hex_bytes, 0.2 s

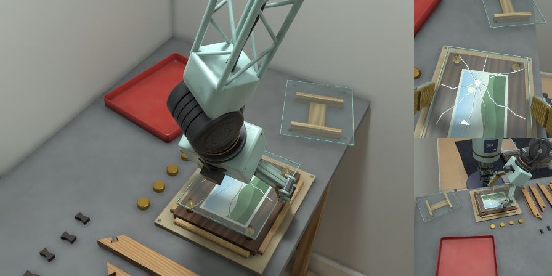R 90 745 695, 25 87 44, 87 0 -49, 169. Camera 808, 2 68 74, 100 -2 0

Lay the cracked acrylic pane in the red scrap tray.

88D7C176B80080080017B
